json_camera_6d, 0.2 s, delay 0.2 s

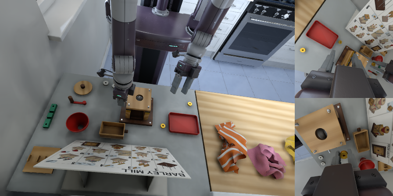R -109 12 648, -16 54 83, -18 81 -56, 25. L 138 -33 644, -28 86 43, -84 -1 -54, 55. Base. Camera 716, 15 -55 -83
{"right": {"position": [-0.109, 0.012, 0.648], "rotation": [0.970, 0.240, 0.026, -0.184, 0.805, -0.564], "gripper": 0.025}, "left": {"position": [0.138, -0.033, 0.644], "rotation": [0.461, 0.512, -0.725, -0.841, -0.009, -0.541], "gripper": 0.055}, "base": [0.000, 0.000, 0.000]}

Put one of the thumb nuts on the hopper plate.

{"right": {"position": [-0.080, 0.014, 0.648], "rotation": [0.987, 0.132, 0.095, -0.057, 0.830, -0.555], "gripper": 0.000}, "left": {"position": [0.137, -0.032, 0.644], "rotation": [0.460, 0.512, -0.725, -0.842, -0.008, -0.539], "gripper": 0.055}, "base": [0.000, 0.000, 0.000]}
